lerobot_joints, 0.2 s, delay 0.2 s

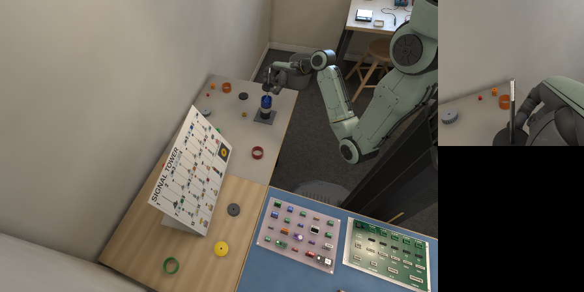R joints 52 -5 131 28 -84 19, 458 -239 196, 45 35 -82, 63 -78 1, 28, tips 22 24 129, 23 88 131, 8 54 76, -14 51 67. Torso joints 678. Base. Camera 327 593 960, 26 -51 -82, -94 -32 -9
{"j1.pos": 51.7, "j2.pos": -5.2, "j3.pos": 131.3, "j4.pos": 27.8, "j5.pos": -83.8, "j6.pos": 18.9, "grip.pos": 24, "thumb_x.pos": 22.5, "thumb_y.pos": 24.3, "thumb_z.pos": 129.3, "index_x.pos": 22.6, "index_y.pos": 87.8, "index_z.pos": 131.1, "middle_x.pos": 7.8, "middle_y.pos": 54.0, "middle_z.pos": 75.9, "ring_x.pos": -14.2, "ring_y.pos": 51.5, "ring_z.pos": 67.5, "t1.pos": 677.9, "forward.pos": 0.0, "left.pos": 0.0, "turn_left.pos": 0.0}

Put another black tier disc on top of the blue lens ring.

{"j1.pos": 51.8, "j2.pos": -9.4, "j3.pos": 123.8, "j4.pos": 28.8, "j5.pos": -73.2, "j6.pos": 13.4, "grip.pos": 11, "thumb_x.pos": 22.9, "thumb_y.pos": 35.4, "thumb_z.pos": 126.1, "index_x.pos": 24.2, "index_y.pos": 76.3, "index_z.pos": 127.3, "middle_x.pos": 7.8, "middle_y.pos": 53.2, "middle_z.pos": 76.5, "ring_x.pos": -14.3, "ring_y.pos": 51.5, "ring_z.pos": 67.4, "t1.pos": 677.9, "forward.pos": 0.1, "left.pos": 0.0, "turn_left.pos": 0.0}
